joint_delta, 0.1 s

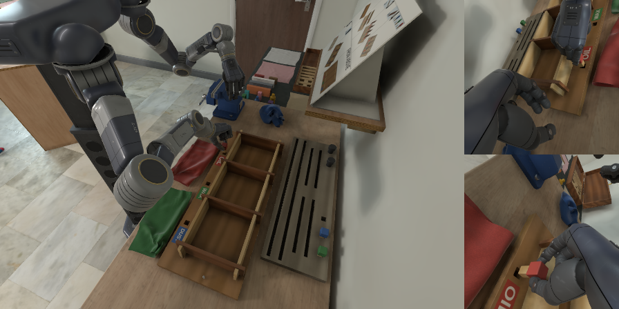R joints 56 70 -124 119 19 -38 23, 391 -82 68, 34 -9 -94, 39 92 5, 7, tips 15 32 124, 15 63 125, 7 45 63, -10 42 56, -22 42 51. L joints 46 40 -56 109 66 -92 -31, 425 103 183, 2 -5 -100, -35 94 -5, 22, tips 16 -28 125, 24 -65 125, 7 -65 125, -10 -40 66, -21 -39 59. Torso joints 693. Base. Camera 390 -731 720, 4 68 -74, 100 -4 1

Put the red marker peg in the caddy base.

R493497501499496489501493t502518493i503482493m500500500r500499501l500500500 L500500500500500500500501t500500500i500500500m500500500r500500500l500500500 B500500500
